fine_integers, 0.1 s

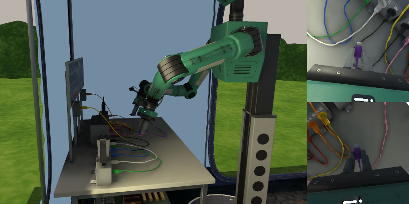R 620 -257 92, 39 -9 -92, -29 -96 -3, 17. L 557 119 91, 32 22 -92, 63 -77 4, 17. Base. Camera 519 1385 509, -2 -98 -20, -100 2 2
62023,-25695,9215,30111,-4547,6348,1690,55671,11856,9058,-28056,-10158,-5864,1691,0,0,0

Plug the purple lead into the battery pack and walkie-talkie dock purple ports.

64571,-27088,9250,30546,-2409,6306,0,58606,7611,9165,-29020,-7891,-5880,0,6,2,-2
